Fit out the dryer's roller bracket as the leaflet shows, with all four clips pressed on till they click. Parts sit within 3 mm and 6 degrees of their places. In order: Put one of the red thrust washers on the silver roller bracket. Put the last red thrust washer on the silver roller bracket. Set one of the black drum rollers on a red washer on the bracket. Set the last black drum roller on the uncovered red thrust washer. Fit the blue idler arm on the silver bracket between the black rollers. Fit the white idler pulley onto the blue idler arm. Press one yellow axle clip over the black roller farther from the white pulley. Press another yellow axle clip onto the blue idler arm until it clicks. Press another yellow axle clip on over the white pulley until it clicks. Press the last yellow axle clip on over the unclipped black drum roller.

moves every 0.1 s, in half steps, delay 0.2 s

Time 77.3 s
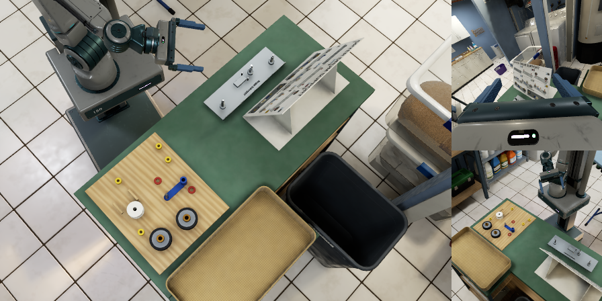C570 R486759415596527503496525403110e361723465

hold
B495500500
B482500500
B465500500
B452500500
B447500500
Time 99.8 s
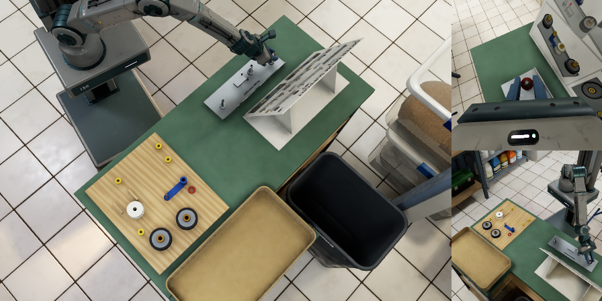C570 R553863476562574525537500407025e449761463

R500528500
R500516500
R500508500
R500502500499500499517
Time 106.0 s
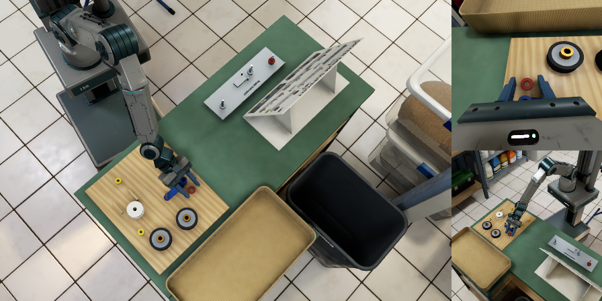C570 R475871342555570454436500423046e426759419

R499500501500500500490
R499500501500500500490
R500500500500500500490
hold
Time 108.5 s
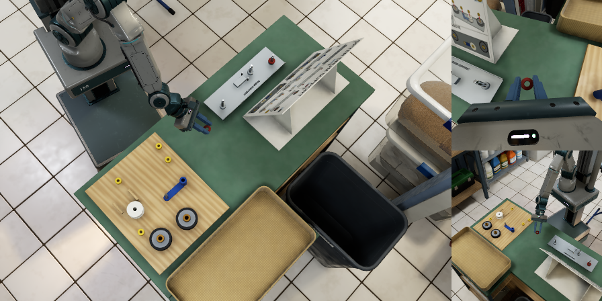C570 R490854397569570481474499403025e419738444

R524502600500478500500
R519502576500482500500
R513500548501488501500
R505500521
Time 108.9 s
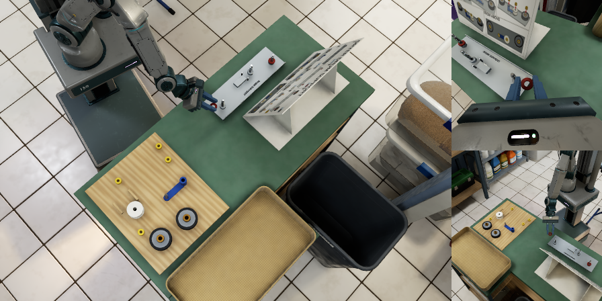C570 R496854419571570493491500400025e420736451

R502500507
hold
hold
hold
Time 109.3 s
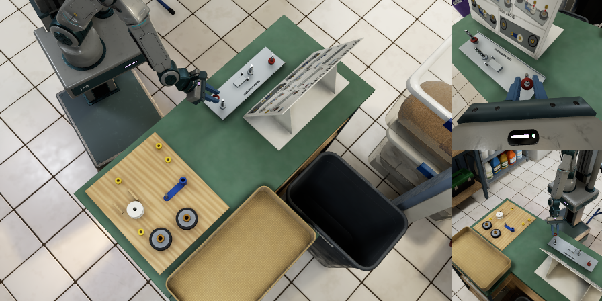C570 R497854426571570497496500400025e421736453

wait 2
R514500500
R528502499
R534506499
R528510499
R517516500
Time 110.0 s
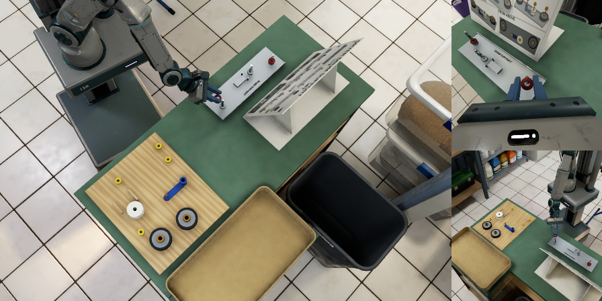C570 R500854426571570497496500400025e422737452

R508520500
R501518499499500499500
R500514500
R499514501
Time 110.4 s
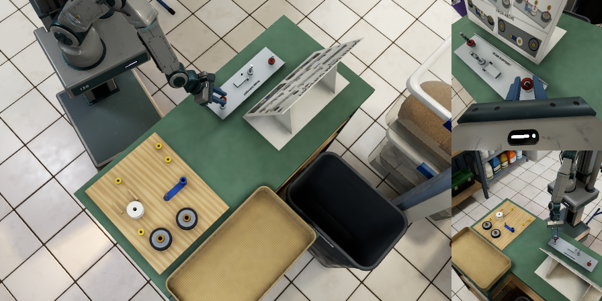C570 R504858426571570497496500400025e426740452

R500512500
hold
hold
R500500500
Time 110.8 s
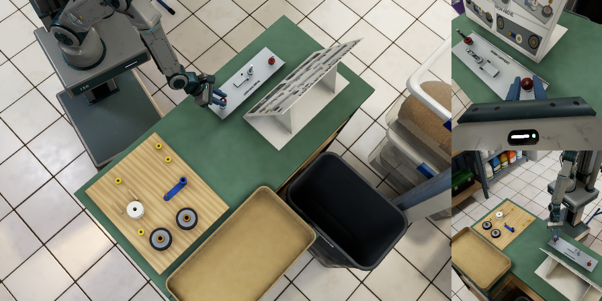C570 R504861426572570497496500400025e428741452

hold
R500502500
R500510500
R499520499
R500532500
R500534500
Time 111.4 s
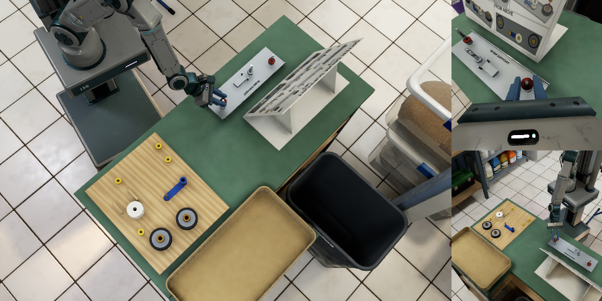C570 R504861426572570497496500400025e429742452

R500528500
R499516499
hold
R500502500500500500517
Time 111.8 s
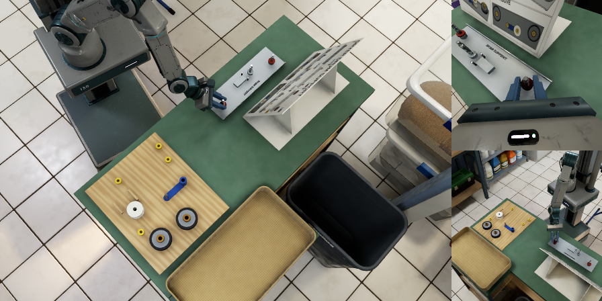C570 R504868425572570497496500400025e434746451

hold
hold
hold
hold
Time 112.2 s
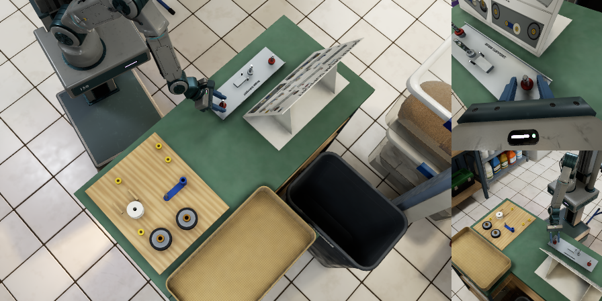C570 R504869425572570497496500400042e434747451

hold
R500484500
R499466499500500500540
R495438487500500500540
R488424469500502500535
R480434434501510501500
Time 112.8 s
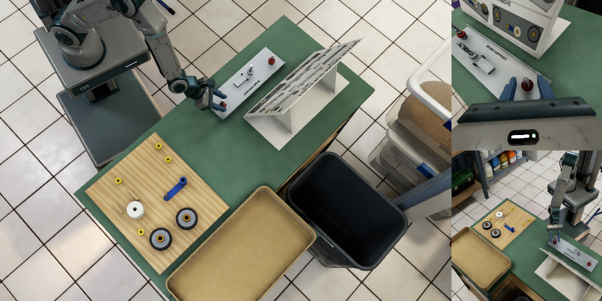C570 R504866425572570497496500400059e432745451

R471462406501518501500
R469486388501522501500
R466496385500522500500
R466500385500522500500
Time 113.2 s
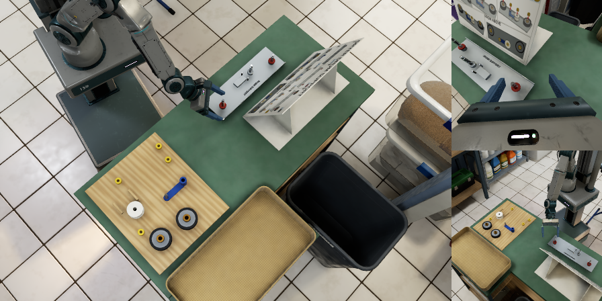C570 R500853413571570492489500401094e421738448

R465502386500520500500
R463500385500520500500
R463498385499520501500
R463498385500522503500
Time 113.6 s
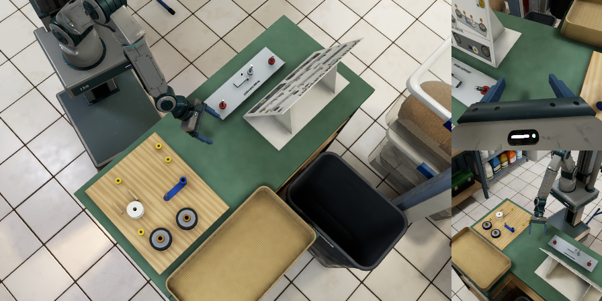C570 R494853390569570482475500403094e419740439

R466498385501522501500
R466500385500520500500
R463500385500520500500
R465500386500520500500
